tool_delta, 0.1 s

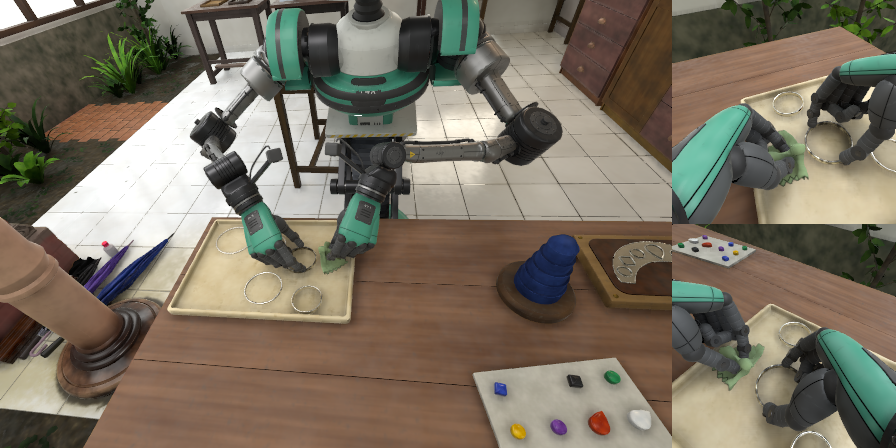R -119 489 410, 49 87 7, 15 0 -99, 33, tips 16 14 125, 15 80 126, 6 43 74, -10 40 66, -21 39 59. L -52 489 415, -50 86 4, 10 1 99, 0, tips 14 -43 123, 16 -59 124, 7 -45 62, -10 -43 56, -22 -42 51. Base. Camera 515, -6 70 71, 100 9 0

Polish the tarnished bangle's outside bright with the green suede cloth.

R498500504519500470483t499509499i500491499m500500499r500500500l500500500 L506522505507500485500t502492497i501507498m500500500r500500500l500500500 B500500500
